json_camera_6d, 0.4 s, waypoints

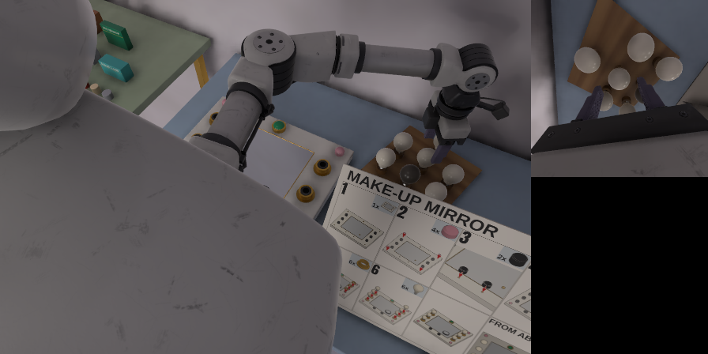R 380 -70 839, 6 54 84, -3 84 -54, 61. Base. Camera 787, -6 -55 -83
{"arm": {"position": [0.380, -0.070, 0.839], "rotation": [0.998, -0.013, -0.068, -0.026, 0.839, -0.543], "gripper": 0.061}, "base": [0.000, 0.000, 0.000]}

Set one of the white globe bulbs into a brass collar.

{"arm": {"position": [0.382, -0.044, 0.880], "rotation": [0.998, -0.013, -0.067, -0.026, 0.839, -0.543], "gripper": 0.061}, "base": [0.000, 0.000, 0.000]}
